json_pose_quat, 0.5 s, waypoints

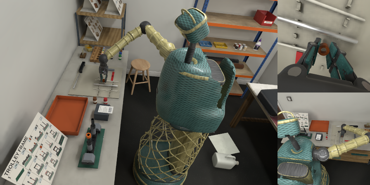R 652 -449 60, 0 0 -100, 100 1 0, 27. Base. Camera 399 1040 1223, -5 -75 -65, -99 -2 10
{"arm": {"position": [0.652, -0.449, 0.060], "rotation": [0.000, 0.704, 0.710, 0.002], "gripper": 0.027}, "base": [0.000, 0.000, 0.000]}

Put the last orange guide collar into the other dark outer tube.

{"arm": {"position": [0.650, -0.378, 0.150], "rotation": [0.000, 0.704, 0.710, 0.001], "gripper": 0.017}}
